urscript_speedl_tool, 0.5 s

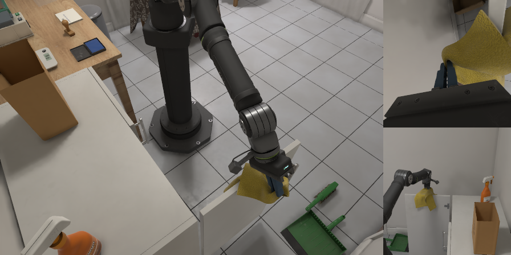R 207 661 272, 31 84 -43, -49 54 69, 5. Camera 1490, -3 80 60, 100 4 0

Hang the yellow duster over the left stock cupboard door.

speedl(in_tool([0.002, 0.024, 0.033, 0.01, 0.00, 0.00]), a=5)
rq_move(246)
